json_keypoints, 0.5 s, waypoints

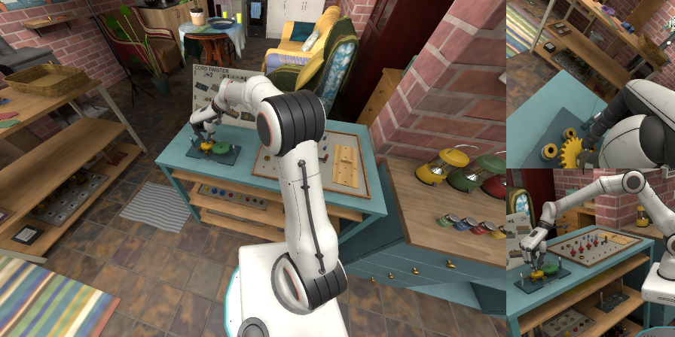R 670 320 81, 4 6 -100, 32 95 7, 0, tips 21 52 177, 23 78 179, 9 63 92, -14 59 82, -31 59 74. Base. Head -6 51. Camera 17 150 645, 62 -6 -78, -10 -100 0
{"arm": {"points": [665.5, 312.8, 201.1, 666.6, 311.0, 80.7, 673.0, 329.9, 82.2], "thumb": [21.0, 51.6, 176.9], "index": [22.9, 78.0, 178.9], "middle": [8.7, 63.4, 91.5], "ring": [-14.3, 59.2, 82.0], "little": [-31.0, 58.9, 74.0]}, "base": [0.0, 0.0, 0.000], "head": [-0.100, 0.896]}

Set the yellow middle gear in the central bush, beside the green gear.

{"arm": {"points": [666.3, 312.8, 200.3, 666.3, 307.3, 79.6, 675.0, 333.4, 81.6], "thumb": [21.0, 46.1, 177.0], "index": [22.0, 86.3, 178.9], "middle": [8.7, 62.8, 98.2], "ring": [-14.2, 58.4, 87.0], "little": [-30.5, 56.8, 78.1]}, "head": [-0.101, 0.895]}
